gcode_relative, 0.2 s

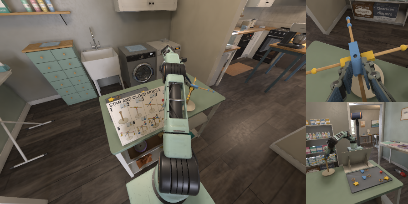R 464 -451 1061, -58 -42 -70, -58 81 0, 21. Base. Head -27 44. Camera -7 98 1501, 64 -33 -70, -45 -89 0

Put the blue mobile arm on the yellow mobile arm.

G91 G1 X-0.4 Y0.8 Z-5.7 A0.0 B0.0 C0.0 S8.1
